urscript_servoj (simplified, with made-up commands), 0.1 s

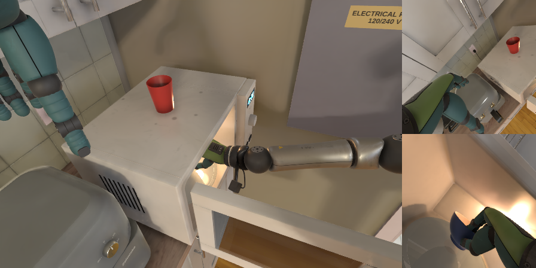R joints 74 -11 -87 52 -3 -21 80, 689 297 87, 51 47 -72, 53 48 69, 5, tips 17 27 125, 21 47 125, 5 45 121, -13 47 122, -28 51 110. L joints 0 128 34 77 107 -92 29, 433 493 502, 0 0 -100, -91 -42 0, 96, tips 15 12 123, 21 -106 124, 4 -106 125, -13 -107 122, -28 -104 102. Camera 200 422 630, 71 -26 -65, -41 -91 -8
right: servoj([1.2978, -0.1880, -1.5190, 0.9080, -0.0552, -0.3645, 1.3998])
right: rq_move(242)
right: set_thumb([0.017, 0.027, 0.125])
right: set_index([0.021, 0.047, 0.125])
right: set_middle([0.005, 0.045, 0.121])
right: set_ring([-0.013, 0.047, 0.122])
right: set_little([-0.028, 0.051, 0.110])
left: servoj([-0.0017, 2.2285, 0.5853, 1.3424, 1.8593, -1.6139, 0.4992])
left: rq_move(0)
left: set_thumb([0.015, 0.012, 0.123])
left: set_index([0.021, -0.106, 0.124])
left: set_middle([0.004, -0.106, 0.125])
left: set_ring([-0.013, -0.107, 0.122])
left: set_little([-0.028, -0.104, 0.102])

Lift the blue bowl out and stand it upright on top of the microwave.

right: servoj([1.2413, -0.1893, -1.4140, 0.9177, -0.0478, -0.3642, 1.2620])
right: rq_move(255)
right: set_thumb([0.016, 0.062, 0.111])
right: set_index([0.019, 0.031, 0.117])
right: set_middle([0.005, 0.045, 0.122])
right: set_little([-0.028, 0.048, 0.109])
left: servoj([-0.0002, 2.2281, 0.5853, 1.3436, 1.8592, -1.6147, 0.4999])
